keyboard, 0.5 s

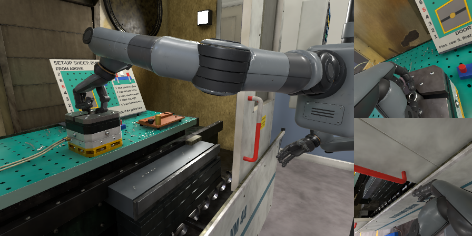R 497 376 826, -57 8 -82, -66 56 50, 96, tips 17 -13 122, 29 106 123, 6 107 125, -18 107 121. L -275 150 654, -3 100 1, 99 3 -14, 9, tips 17 -27 107, 25 -62 109, 6 -44 73, -13 -40 65. Base. Camera 1216, 0 25 97, 100 1 0

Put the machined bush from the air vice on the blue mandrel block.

L> r26 w3 x9 thumb 0 0 1 index 0 1 0 middle 0 0 -5 ring 0 0 -5
